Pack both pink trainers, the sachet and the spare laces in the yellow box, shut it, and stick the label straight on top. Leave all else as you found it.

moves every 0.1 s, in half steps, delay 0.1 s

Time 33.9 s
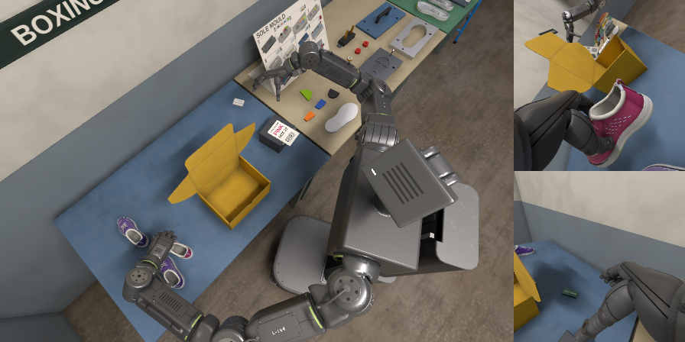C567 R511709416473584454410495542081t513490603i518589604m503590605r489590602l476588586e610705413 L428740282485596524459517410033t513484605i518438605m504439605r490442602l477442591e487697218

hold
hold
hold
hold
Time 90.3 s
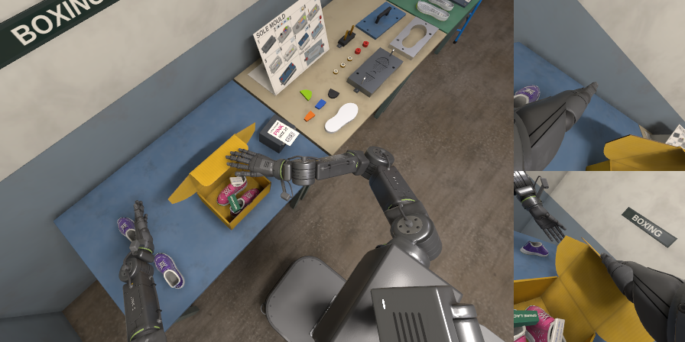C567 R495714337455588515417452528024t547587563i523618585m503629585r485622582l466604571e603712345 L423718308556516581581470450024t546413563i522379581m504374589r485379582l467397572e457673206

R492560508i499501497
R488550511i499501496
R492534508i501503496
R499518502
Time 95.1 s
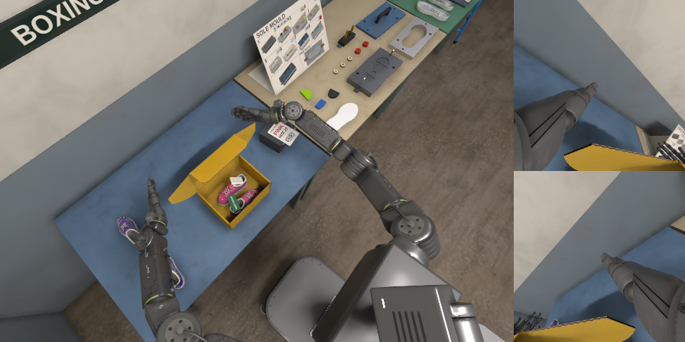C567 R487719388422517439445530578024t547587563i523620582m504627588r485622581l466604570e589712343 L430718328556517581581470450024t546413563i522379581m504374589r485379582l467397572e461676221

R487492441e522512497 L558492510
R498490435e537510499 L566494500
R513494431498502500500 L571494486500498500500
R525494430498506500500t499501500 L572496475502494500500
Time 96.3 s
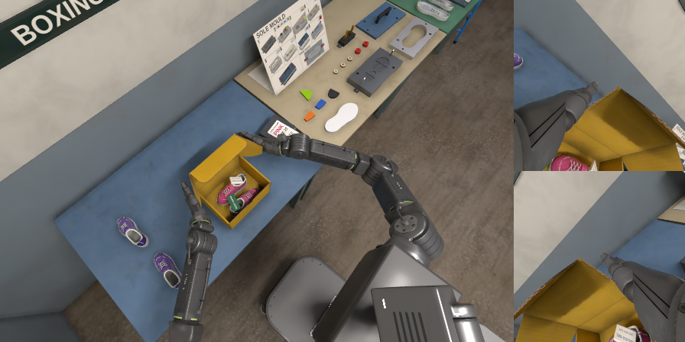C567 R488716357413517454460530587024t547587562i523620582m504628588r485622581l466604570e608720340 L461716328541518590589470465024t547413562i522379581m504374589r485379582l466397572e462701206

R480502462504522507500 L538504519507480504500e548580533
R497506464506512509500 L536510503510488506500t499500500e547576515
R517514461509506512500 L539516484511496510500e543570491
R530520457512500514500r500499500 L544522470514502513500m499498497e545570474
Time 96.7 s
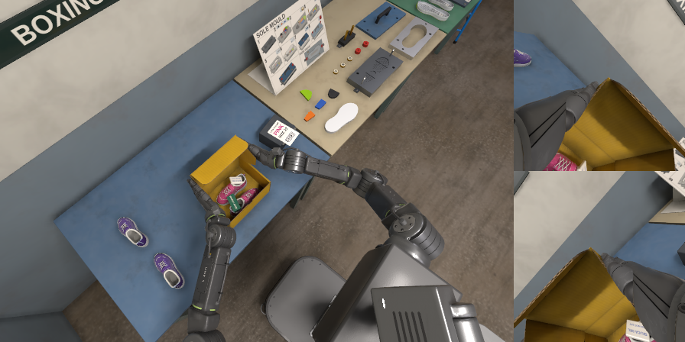C567 R485716351407515466471528592024t546588562i523620582m504629586r485623581l466604570e602729332 L466716332529515595593473476024t547413562i522379581m504373588r485379582l466397572e469714211

R536526456514496515500m500501499 L546528463516506514500t499500501r500501501e548570463
R539530457514492515500t501499501m499500499r499499501 L546532461516510514500t500501501e547564457
R540536461514488515500 L544536462516512513500i500501501m497499498e542552454
R538540463512484515500m499500499r498498501 L541540465516516513500t499500501i500499499m497500498r500500501
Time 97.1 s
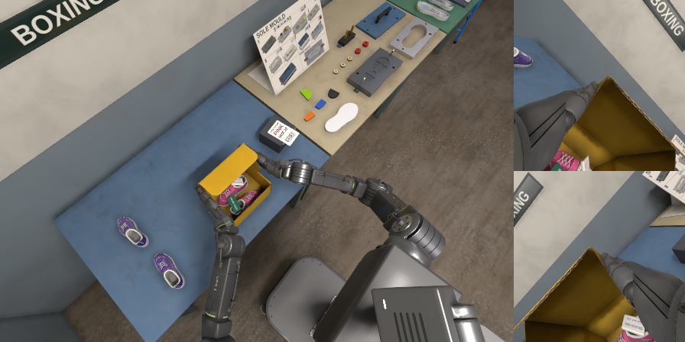C567 R490719345406510467469518593025t546588562i523620582m504630585r486623581l466604570e609734325 L472719326528510595595482474025t547412562i522379581m505371586r485378581l466397572e476725205

R537542468512482515500t501499502m499500500r498499500 L539540467516518513500t501501501i501500500m497500498
R534542471510482514500t501499502m500499501r497498501 L536542470513518511500i500500499m497500498r500501502e546544461
R529542474509484512500t499499502m500499501r497499500 L530542472513518509500t499500501m497503501r499501501
R528538479507484513500t498500502i499500501m499499502r497498501 L524540473512516507500t500500501i499500499
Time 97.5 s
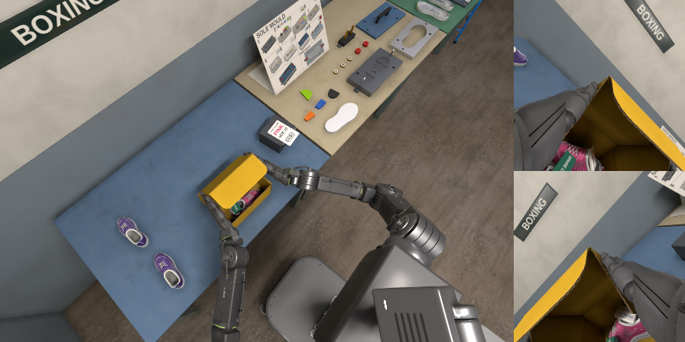C567 R497725340408505461461508592026t548587562i523621581m504630583r486623581l466604570e618735322 L477725320534505594594493466026t546413562i523379581m504370584r486377580l466397572e483732197

R532526496r497498500 L508526467510514506500i499501500m497502500r499502502
R541510516501490506500m498498503 L489508457i500500501m497500497r499503503
R558488535500494502500t500500499m499497503r499499499 L473486441m498501500r499501501
R571470544m500499501r501500500 L463468429t501500500m501499500r499498497
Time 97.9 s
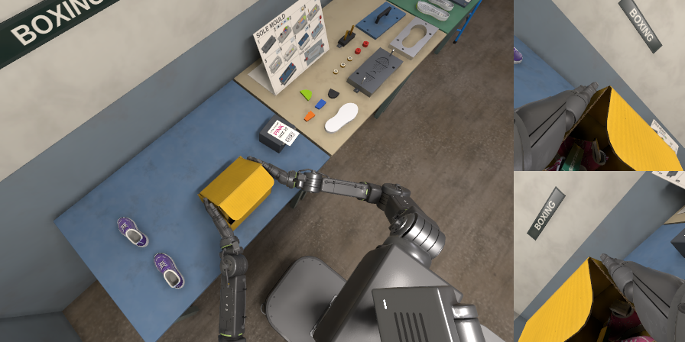C567 R502729339411501455455502589026t546587564i523621581m504630585r483621581l466604570e624733322 L479729315540502592592498460025t547413563i522379581m502371583r485380584l466397572e488736191

R570462540r502499502 L465462428m502497499r500497496
R558464533r502498503 L472464439i500499499m502498500
R538476521t501500500r501499502 L481476459t499499500m501502503
R519486510
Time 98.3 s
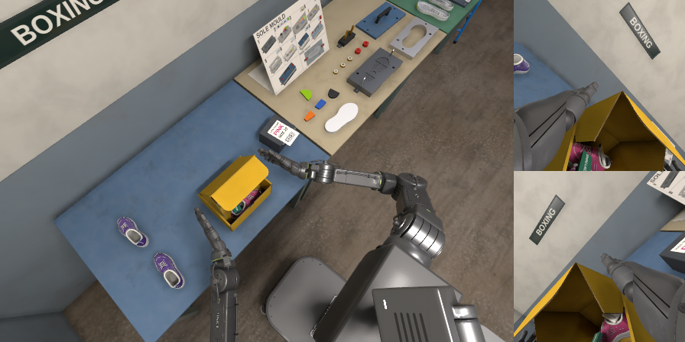C567 R513724345411501454454502589025t546587563i523621582m503629586r485621582l466604570e634723327 L473724304541502591591498459027t547413563i523379581m503368582r485381585l466397572e483730181

Rr500501499
Rr500501499 Lt501500500
Lt500500499
hold
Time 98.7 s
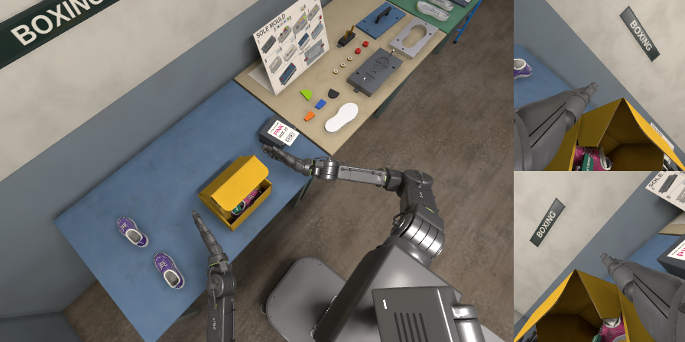C567 R515723347411501454454502589025t547587563i523621582m503629586r485621582l466604570e637721328 L472723302541501591591498459025t547413563i523378580m503371585r485380585l466397572e482728178

Rt502499500i500499501 Lt500499500
Rt515484509i498492508m500495505r501498502 Lt498499500
Rt518460525i497485514m500482513r502491509l502498503 Lt500500501
Rt501436537i496478517m500470517r503482515l504495506
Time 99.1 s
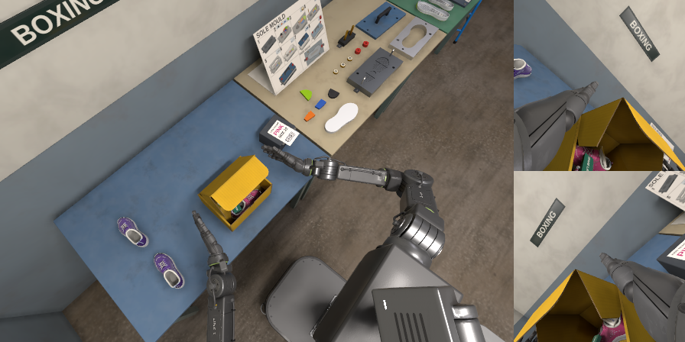C567 R515723347411501454454502589027t551584565i522618584m503628587r485621582l466604570e637721328 L472723302541501591591498459025t547413562i523378580m503371585r485380585l466397572e482728178

Rt464423534i497478514m500470513r503475516l507489511 Lt500501500
Rt450437519i498482509m500480507r502483510l507488511 Lt501500500
Rt464463504m500489502r502486506l505492507 Lt499500500
Rt484482497l503496503
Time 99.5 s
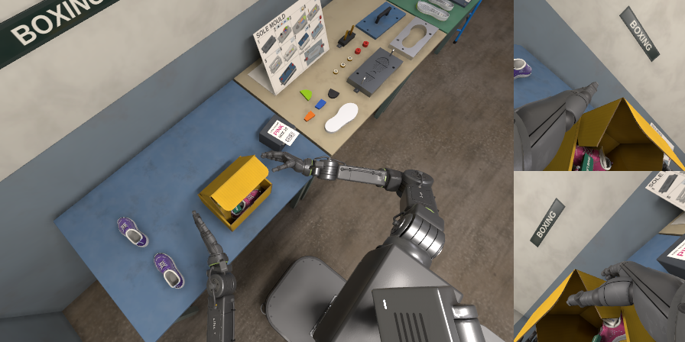C567 R515723347411501454454502589075t533506606i518593602m504595604r488598599l473595581e637721328 L472723302541501591591498459026t547413563i523378580m503371585r485380585l466397572e482728178

Rt493493498i500499501l502496503
Rt494497499
Rr500499500
Lt501500500
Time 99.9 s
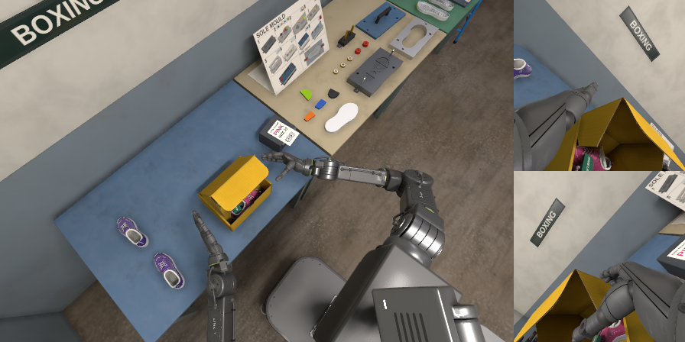C567 R515723347411501454454502589081t515490603i518590604m504590605r490591602l476589585e637721328 L472723302541501591591498459026t546413563i523378580m503371585r485380585l466397572e482728178

Rt499504501i500499500m500498500r500498500l500499501
Rt500511501i500494501m500492500r500493500l500495503 L513508486497502505500
Rt500516501i500489501m500487500r500488500l500491504 L530520472493506512500
R512486497507500496500t500513500i500486500m500487500r500488500l501491504 L552536452485512522500
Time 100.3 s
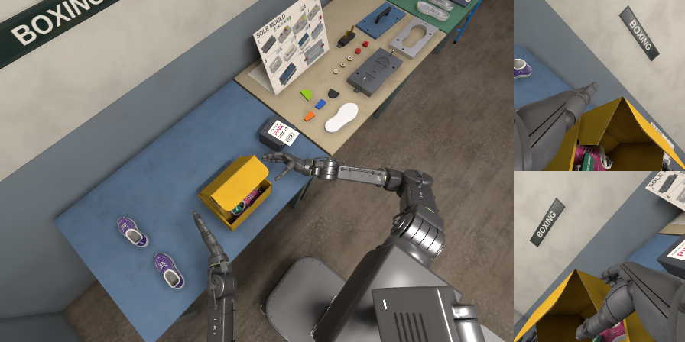C567 R515723347411501454454502589076t513496604i518585605m504585605r490586602l476585587e637721328 L473724301542503591591499458026t547413563i523378580m503371585r485380585l466397572e482728178

R525466494515498492500t500511500i500488500m500487500r500488500l501492503 L570546435481516530500e498466436
R539444490525496485500t500506500i500495500m500495500r500495500l500492502 L581552430476518535500e493458434
R544426487534496481500i500495500m500495500r500495500l500493501 L584554433474520537500
R529418482540494479500t500504500i500497500m499500500r500496500 L582550448473522540500
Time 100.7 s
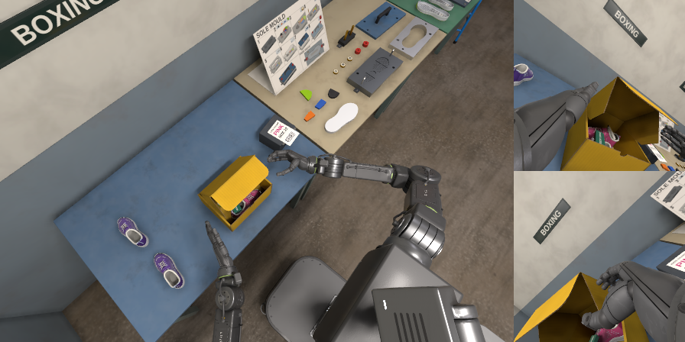C567 R519718346412510453453497588050t513509604i518572605m504572605r490573602l477574591e640716330 L484731291547520586587509451026t547413563i523378580m503371585r485380585l466397572e482724169

R503416479544492477500t499500500i500499500r500499500l500499500 L577544464473522540500
R471420476544492477500t500501500i500499500m500499500r500498500e476410560 L568534485473522540500
R448426476545494476500t500505500i500497500m500498500e450428562 L561524503473522540500
R432430476545496476500t500499500i500499500m500497500e422464557 L550518516473522540500
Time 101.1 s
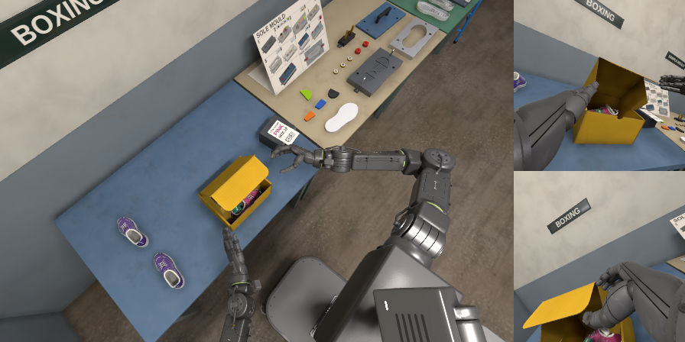C567 R519705343416532455448483584047t512511604i518570605m503571605r490570602l477571592e643700337 L496739286549542576577519439026t547413563i523378580m503371585r485380585l466397572e479718165

R419432475545496476500e398494553 L539514523473522540500
R410436471545494474500e376514548 L527512524471522540500
R405440466545492474500e360514542 L518510522471522540500
R408448464547490474500 L510508522473520540500
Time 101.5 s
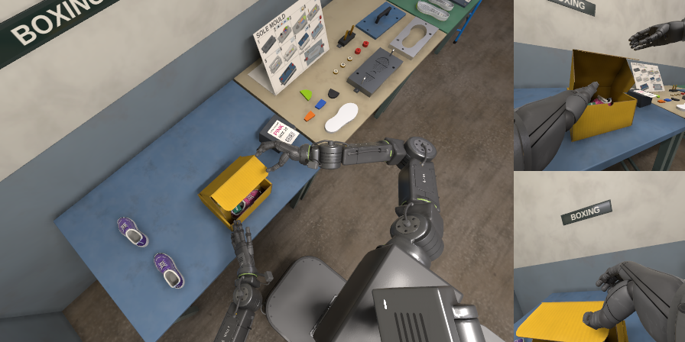C567 R506696340423553464443470577046t512510604i518569605m503569605r490570602l477571592e628697346 L502742289546564562565524428026t547413563i523378580m503371585r485380585l466397572e471713174

R416458463547492474500 L505508519473520540500
R429472462547492476500 L501508518473520540500
R441488463545494476500 L498510517473520540500
R458508465545494476500 L497510519473520540500
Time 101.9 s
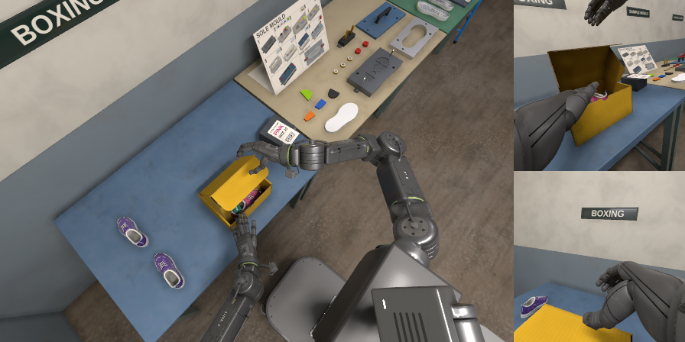C567 R492691335434571477435461565046t512510604i518569605m503569605r490570602l477571592e606698351 L502745292536581547550526417026t547413563i523378580m503371585r485380585l466397572e465706185

R473528466545494476500 L497510519473520540500
R484544469542494477500 L496510517474520537500e480452569
R491556471536494479500 L496510516477518533500
R493564479524496480500 L497516511484514525500
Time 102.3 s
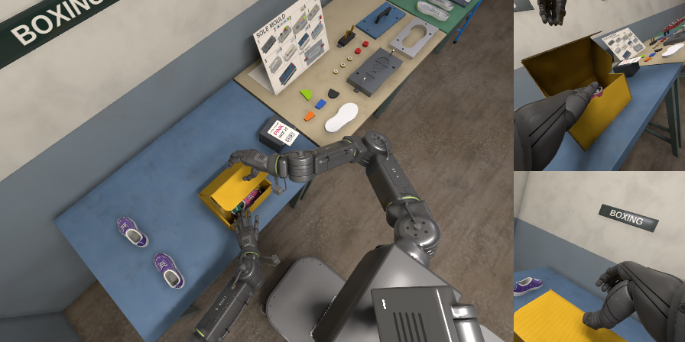C567 R488696330445583494427456552046t512510604i518569605m503569605r490570602l477571592e595696351 L501747295521593531535522409026t547413563i523378580m503371585r485380585l466397572e461699196

R495568489510498483500 L500524506488508518500
R497570495501500487500 L500532502
R501570498e506524492 L500538500497502505500
R502568500497500495500e509522494 L502530500
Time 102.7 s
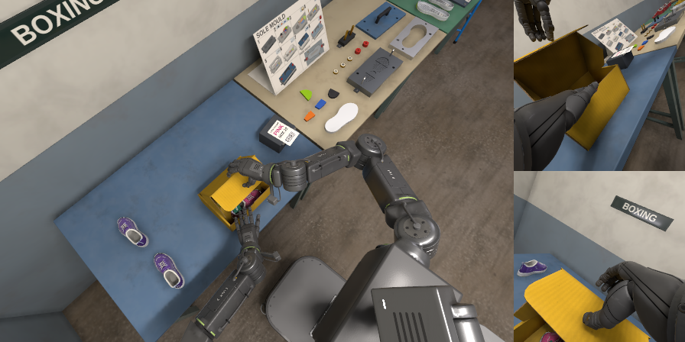C567 R487707329453588499423459548046t512510604i518569605m503569605r490570602l477571592e592699350 L500751296513596524529519406026t547413563i523378580m503371585r485380584l466397572e460697202

R499566502497500495500e507520494 L502520500
R493558506493500489500 Lm501501501r499500500
R488552509489500480500 Lm501501502
R488544509486500479500 Lm501501502r499501501
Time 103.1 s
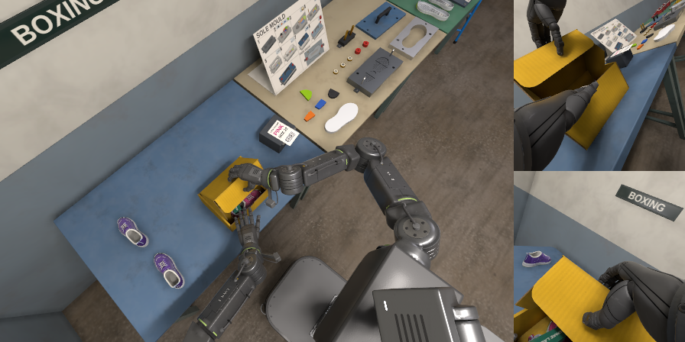C567 R487717329456590496421464549046t513510604i518569605m503569605r490570602l477571592e593702349 L500754296511596525528521406026t547413563i523378580m503370584r486376580l466395570e461699202

R491540506489500482500
R500538500497500495500
R511536493507500511500t500501500 L503508497495500497500m500502503r499503502l500502503
R517540487515500525500i500499500 Lm500503503r498503502
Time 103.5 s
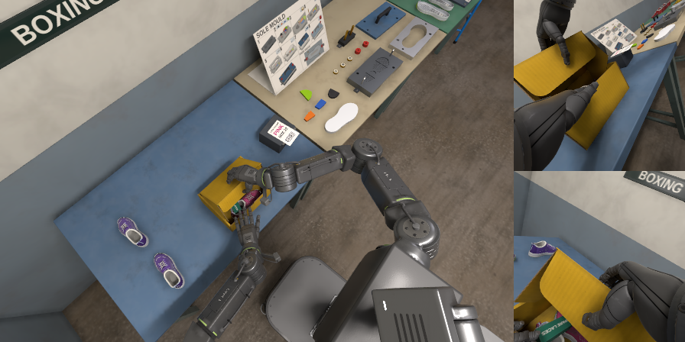C567 R486724330464593492418473551048t513509604i518569605m503569605r490570602l477571592e590703348 L500754296511596525528521406027t547413563i523378580m504369584r486376579l466395569e461699202

R522544482521500534500t500502500 Lm500503504r498504503l501503504
R524548481524500539500m501500500 Lm500504504r498504503l500502503
R522546482524500539500 L502508500m500503503r498503502
R519540485521500536500t499503500m501500501 Lm500503504r498503501
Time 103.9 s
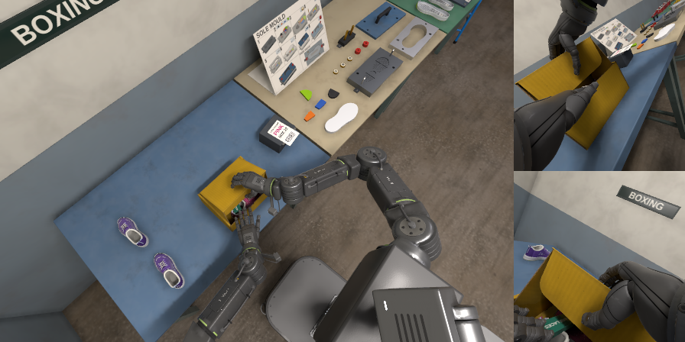C567 R488731328448585502425453547048t514509604i518569605m503569605r490570602l477571592e598711345 L500754296511596525528521406026t547413563i523378580m504370585r486377580l466395570e461699202

R514532488518498529500 Lm500503503r498502500l500503504
R510522491513498519500t498503500 Lm500503504r498501499
Rm499498500 Lm500504504r500501500l501504504
R503504495503500505500 Lr501500501
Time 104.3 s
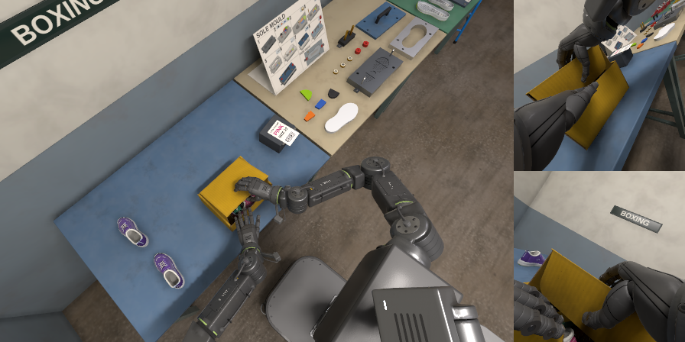C567 R490736326436576509433439541047t513510605i518569605m504570606r490570602l477571592e604720340 L500754296511596525528521406026t547413563i523378580m504370584r484378580l466395570e461699202

R501502498 Lm500503503r501499501
Li500501501m500503503r501499501l500504504
Ri500498500m500497499
R503498497t499497500i500503500m500501499r500504500l500504500 Lm499503504r501501501l500504504
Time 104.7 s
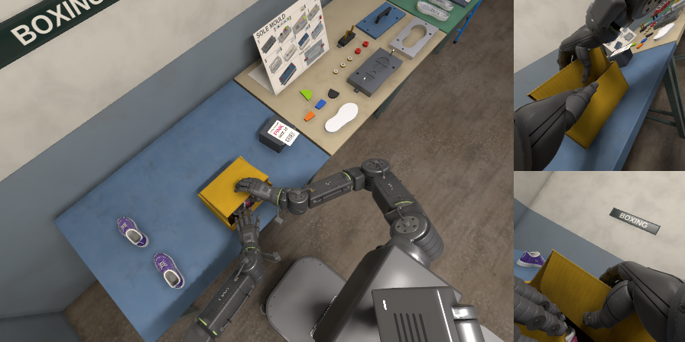C567 R490736326435575510434437541047t513510605i518569605m503570606r490570602l477571592e605721339 L500754296511596524528521406026t547413563i523378580m504371585r485377580l467397571e461699202

R510496491497500495500t499493500i500507500m500506499r500507500l500506499e500486508 Li499500500m499503504r501500500
R519494487493500489500t499492500i500508500m500507499 Li499501501m499503503
R524492481490500484500t499494500i500504500m500505500 Lr500501501
R528494480489500482500t500497500m500501500 Lr499500500
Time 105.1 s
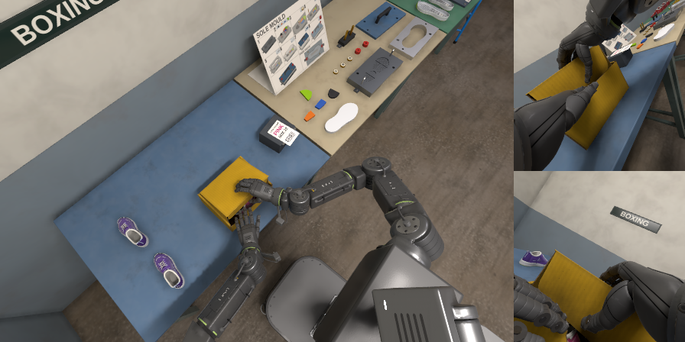C567 R492736325437577508432440542060t512503605i518576605m503576605r490576602l477577591e605719340 L500754296511596525528521406025t547413563i523379581m504372586r486377580l467398572e461699202

R528492480490500484500t501500500 Li499502501m499503503r499500500
R522494482493500487500i500499500 Lm499503504r499501500
R515496488496500491500 Lr499500500l500502503
Rm501498500 Li499502502m500503503r500501500
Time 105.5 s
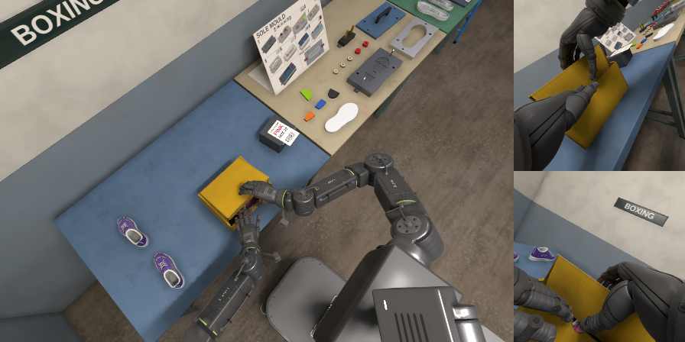C567 R496735322444583504427448545062t512502605i518576605m503577605r490577602l477577591e606716342 L500754296511596525528521406025t547413563i523380581m503372586r485379582l467398572e461699202

Rm501497501 Lm500503503
Li498502502
Li498502502r499501501
Rm500497500 Ll501502502
Li498501502
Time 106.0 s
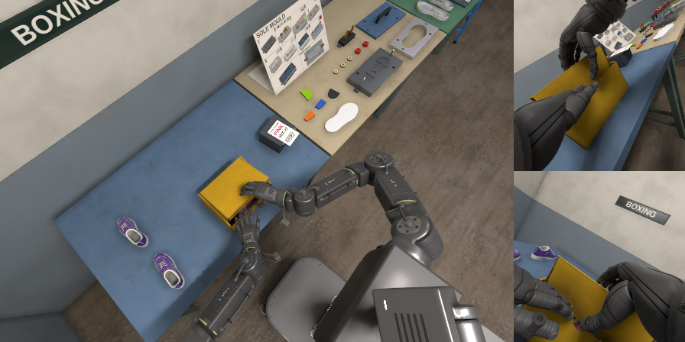C567 R497735321445584504426450546061t512502605i518576605m504576606r490577602l477577591e606716342 L500754296511596524528521406024t547413563i523381582m503372586r486380583l466397572e461699202

Li498500501
R500502500 Lr499500500
Rm499497499 Li498501502r499499500
Lm501502503
Li497500500r499499499
Li497499499m501502503r500499499
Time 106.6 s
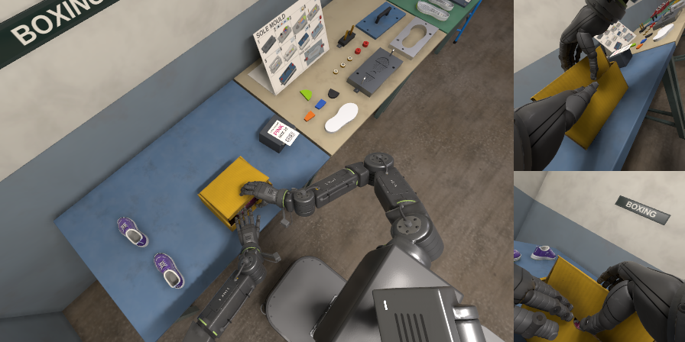C567 R497735321445584504426450546061t512502605i518576605m503576605r490577602l477577591e606716342 L500754296511596525528521406024t547413563i523381583m503371586r485379583l467397572e461699202

Lm500502502
Rt500499500i500501500m500499500r500501500l500502500 Lm500501502r500499498
R502502500t500495500i500505500m500504500r500505500l500505498 L509492494i497498498
R505506497498498500500m500505500 L517474485497496497500m500503503
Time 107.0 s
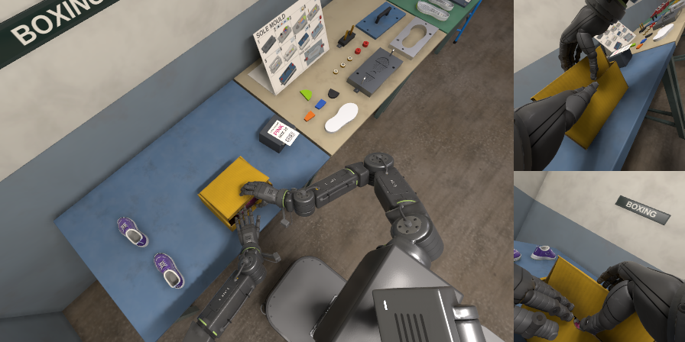C567 R497735321445584504426450546061t512502605i518576605m503576605r490577602l477578590e606716342 L500754296511596524528521406025t547413563i523381583m504370585r485378582l467397572e461699202

R507508496m500505500 L510464466m500502503r499499499
R509506496500498500500m500504500 L493464442i500499498m500502502r499498498
R509510494l500499500 L471474425i502499499m500500499r499498499l499500500e491466418
R506516492 L448484418r499500501l499498498e495460400
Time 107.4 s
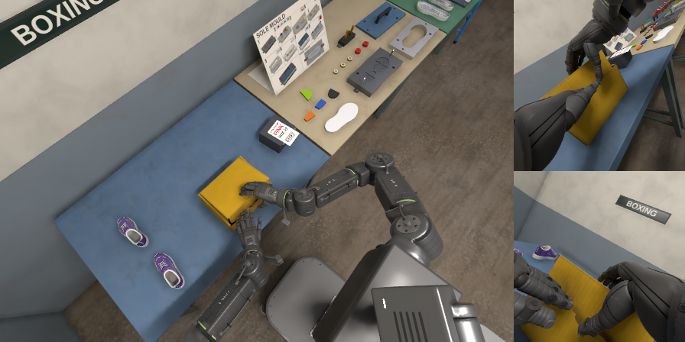C567 R497736321445584503426450545072t512497605i518581605m503582605r490582602l477582589e607716342 L501750292512596524529519406025t547413563i520379581m504372587r485378581l467399574e460697199

R506526490l500499501 L443490424m500499498r500501502e500458403
R508532492m500499501 L446492435m500499499
R508536492m501498501 L464494456
R509540494l500501500
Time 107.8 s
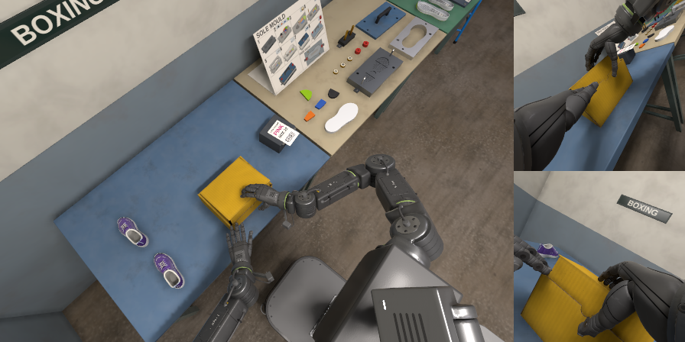C567 R498739320445584503426450545072t512497605i518581605m503583605r490582602l476581589e608718341 L493748280512596524529519406026t547413563i522378580m504372585r485378582l466397572e460691183

R507542494 L493498489
R505542495m500498500
R505532497
Rm500497500
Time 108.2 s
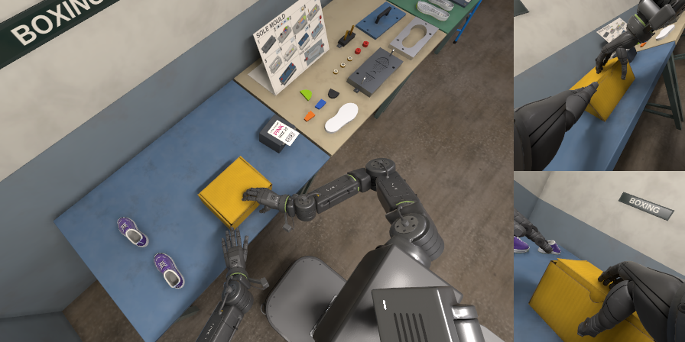C567 R499746319445584503426450545072t512497605i518581605m504582606r490582602l477581589e610721339 L490747277513596524529519406026t547413563i522378580m504371585r485378582l466397572e460689179

L502500500
hold
Rm499497500
hold
hold
